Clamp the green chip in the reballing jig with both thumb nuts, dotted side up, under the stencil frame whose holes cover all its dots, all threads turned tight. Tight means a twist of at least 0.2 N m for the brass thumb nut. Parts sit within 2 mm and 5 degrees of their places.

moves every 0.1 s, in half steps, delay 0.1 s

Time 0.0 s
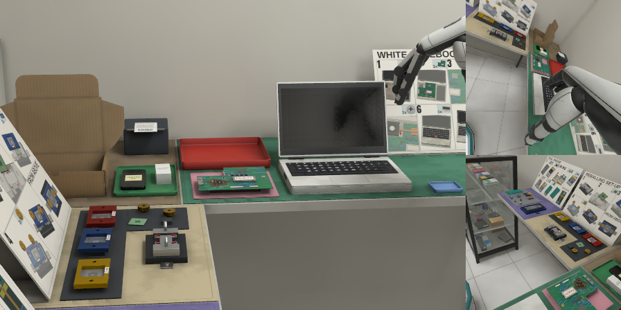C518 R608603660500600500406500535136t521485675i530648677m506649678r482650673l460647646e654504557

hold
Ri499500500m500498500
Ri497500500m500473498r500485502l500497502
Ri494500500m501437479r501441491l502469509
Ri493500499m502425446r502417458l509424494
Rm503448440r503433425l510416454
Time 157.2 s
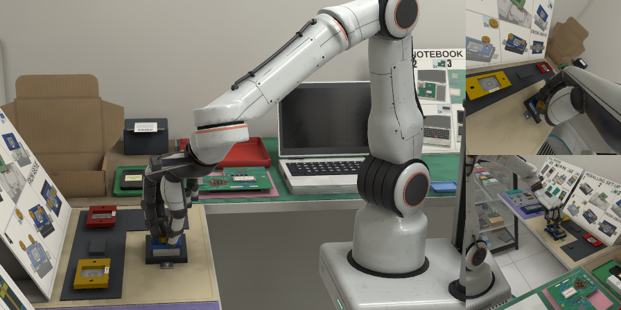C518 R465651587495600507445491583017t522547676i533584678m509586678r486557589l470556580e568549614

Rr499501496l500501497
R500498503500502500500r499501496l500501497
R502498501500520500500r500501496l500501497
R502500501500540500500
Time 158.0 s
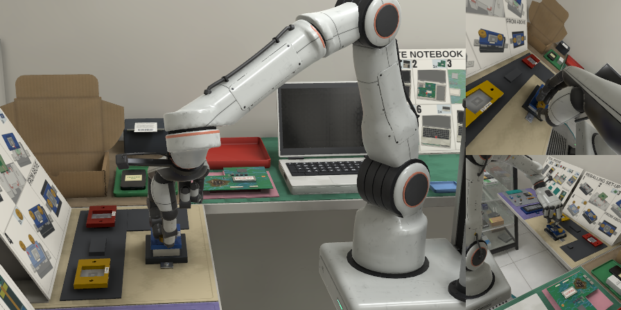C518 R465651587498600509481491598015t517548676i534583678m509585677r486559580l469559573e558552607

R502498504500554500500t508525491m499487494
R503498502501554498500
R503498502500554497500
R502498504498552499500t510524492
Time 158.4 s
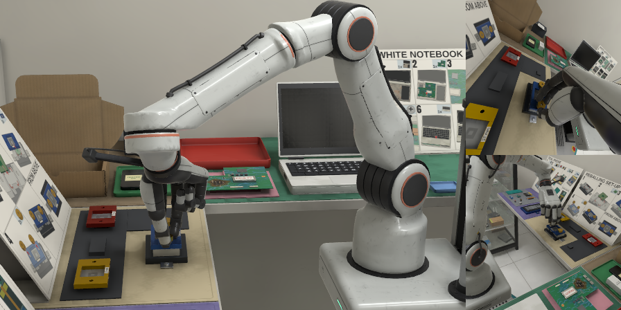C518 R465651587501600509521491597013t516549675i535582677m508585677r485561580l469559572e546557601

R502498504498554499500
R503498502498552499500t512525491
R503498502498534499500
Rt514525492
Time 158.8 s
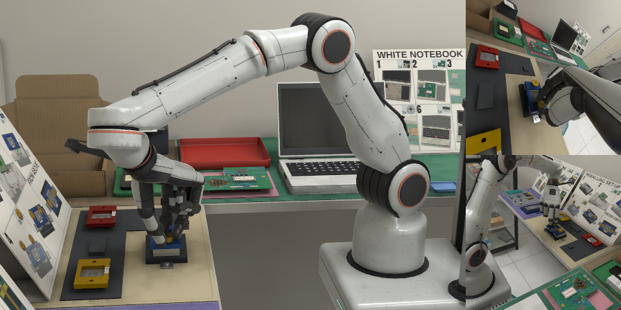C518 R464651588505600508555491583013t515549675i535581677m508586677r485561580l469559572e536562599

hold
R507498500500502500500
Rt515525492m500486494
Rt513520494i497492497m500489495
Rt505508498i499497499m500496498
R506498502498500499500t499500500i500501500m499500500
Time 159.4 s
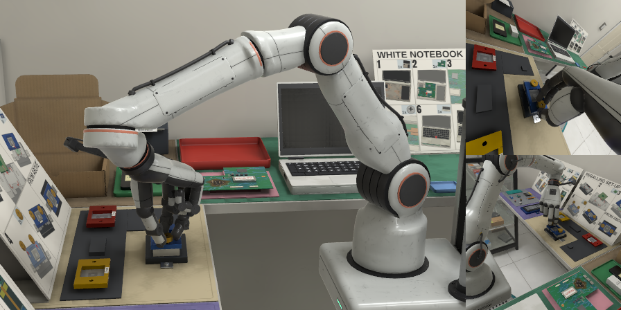C518 R465651588505600508556491582014t515549675i535581677m509586677r485561580l469559572e535563599

R506496502497498500500t500499500i500501500m499501500
R506496502495500504500t500499500i500502500m500502500
R505494504492500507500t500499500i499501500m500503500
R505490506490498507500i499500499m500502500
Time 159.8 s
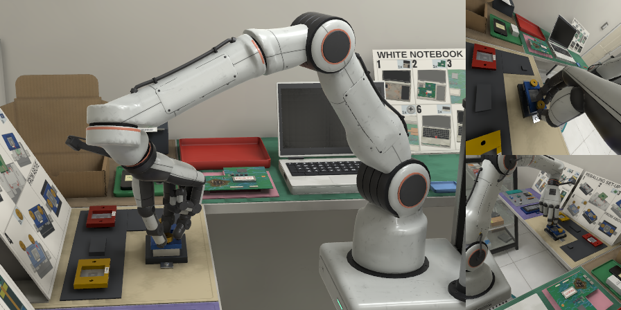C518 R465651588504600506556493583019t515546676i536584677m508587677r485561580l469559572e537562600

R504478505491490506500t502494500i499507500m500505500r500499502l501498503
R502470504496476502500t505493500i499509500m501504500r501495505l500498505
R502472504500452500500t505495501i499507501r501498508l501496506
R500482507500432500500t504498501r501499505l500498507
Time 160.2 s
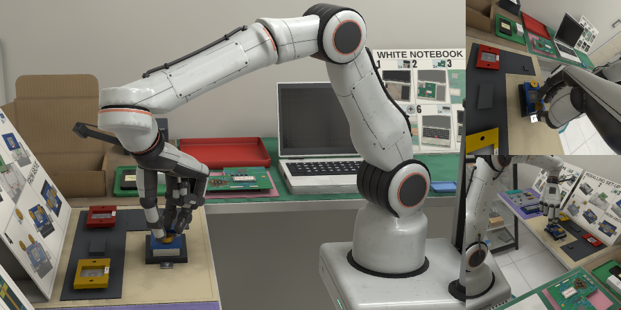C518 R465647588500600500549500587030t517541676i534591677m508593677r486558583l469557575e542558603

R500490513500422500500r500500504l501499505
R502494514499418502500r499500503l501501504
R502496514500420503500r499500503l501500503
R499496514500420503500r500500503
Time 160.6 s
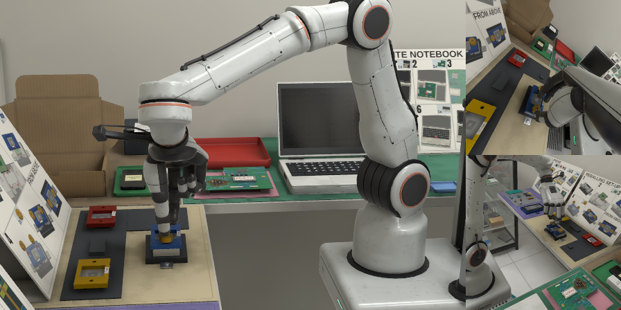C518 R465645590501600499495501600033t521539677i534594678m509593678r486557589l470555582e556552609

R499496514500420503500r500500503
R501496516500418503500
R502498514500418503500r500500502
R502498514499420502500r500500501
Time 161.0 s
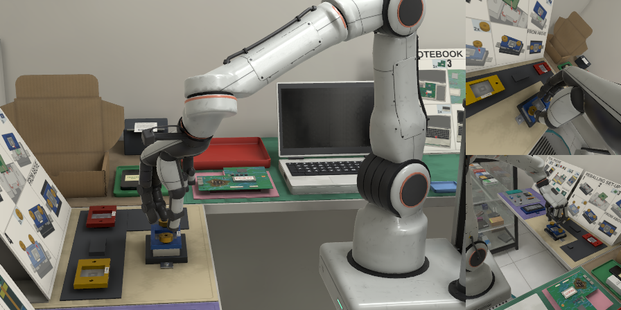C518 R465645593501600500438500578033t521539677i534594678m509593678r486557593l470555584e573548619

R501496516498426503500
R501496516498434503500
R500498513498440503500
R500498510498450503500
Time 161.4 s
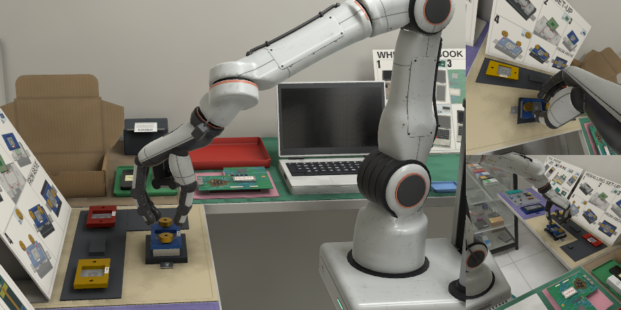C518 R465645595502600500405501533033t521539677i534594678m509593678r486557594l470555584e588548626

R500498510499460502500
R498498509499462502500
R498498509499462502500
R501498508499464502500
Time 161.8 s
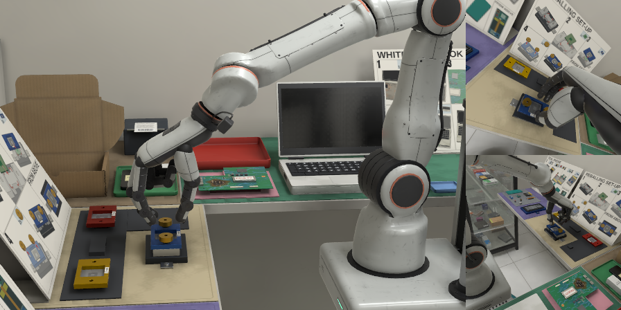C518 R465645597501600501400501498033t521539677i534594678m509593678r486557594l470555584e593549626

R500498507497464500500
R498498509497464500500
R498500509497464500500
R500500507498462499500
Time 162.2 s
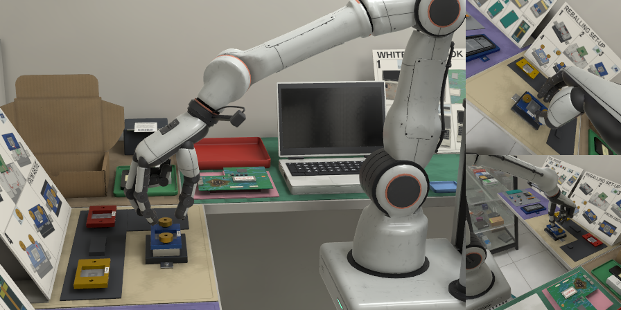C518 R464645598500600501405500470033t521539677i534594678m509593678r486557594l470555584e592549624

R500500507498458499500
R498498509497456500500
R498498509497454500500
R497498510498446499500
